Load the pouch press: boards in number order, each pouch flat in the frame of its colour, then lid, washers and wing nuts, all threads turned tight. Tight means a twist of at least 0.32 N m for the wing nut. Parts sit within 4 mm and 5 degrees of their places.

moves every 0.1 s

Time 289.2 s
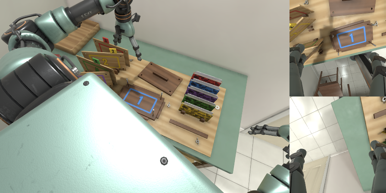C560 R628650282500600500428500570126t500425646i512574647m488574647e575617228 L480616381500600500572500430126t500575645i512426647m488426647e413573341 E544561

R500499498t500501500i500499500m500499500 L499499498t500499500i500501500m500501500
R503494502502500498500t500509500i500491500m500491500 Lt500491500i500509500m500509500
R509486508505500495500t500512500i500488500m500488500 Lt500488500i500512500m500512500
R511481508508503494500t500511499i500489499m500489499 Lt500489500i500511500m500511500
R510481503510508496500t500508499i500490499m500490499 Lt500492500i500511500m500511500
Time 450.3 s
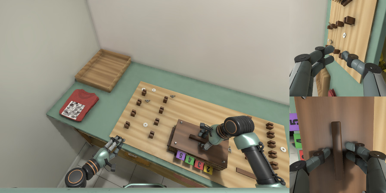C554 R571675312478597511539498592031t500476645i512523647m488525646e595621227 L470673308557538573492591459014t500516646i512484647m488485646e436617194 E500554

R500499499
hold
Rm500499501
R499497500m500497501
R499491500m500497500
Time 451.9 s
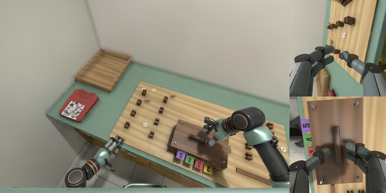C554 R571662312478597511539498592030t500476645i512523647m488523647e604616230 L470673308557538573492591459015t500516646i512484647m488485647e435617194 E500554

Lt500527506i500473505m500472506
Lt500545503i500459503m500459503
Lt500549497i500451497m500452497
Lt500533494m500465494
Lt500517495m500480495
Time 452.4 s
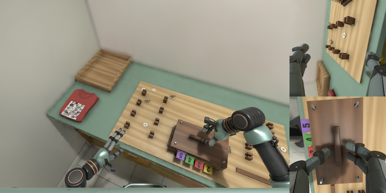C554 R571662312478597511539498592030t500476645i512523647m488523647e604616230 L470673308557538573492591459124t500571647i512430648m488430648e436617194 E500554

hold
Lt500503499i500497499
hold
Rt500493503i500507502m500507502
Rt500476505i500524504m500523504
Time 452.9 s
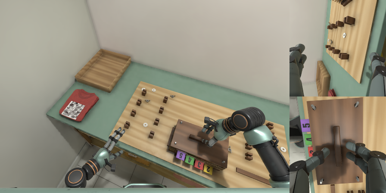C554 R571662312478597511539498592038t500472647i512527648m488527648e604616230 L470673308557538573492591459126t500576646i512426647m488426646e436617194 E500554

Rt500462503i500536502m500538502
Rt500459498i500542498m500538499
Rt500471496i500530496m500528497
Rt500484496m500516496
Ri500506498
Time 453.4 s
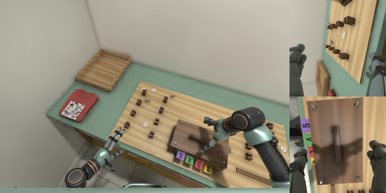C554 R571662312478597511539498592126t500426646i512572647m488571647e604616230 L470673308557538573492591459126t500576645i512426647m488426646e436617194 E500554

Rt500498499m500504499
hold
B497494500
B492482500
B486468500
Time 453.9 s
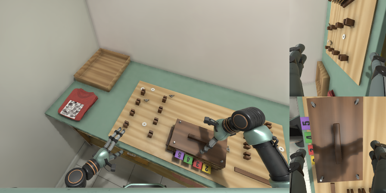C554 R572661311479597511539498592126t500425646i512574647m488574647e605616229 L472674308558538572492591458126t500576645i512426647m488426646e437616194 E500554

B481457500
B478449501
B475443501
B475441500
B476445500
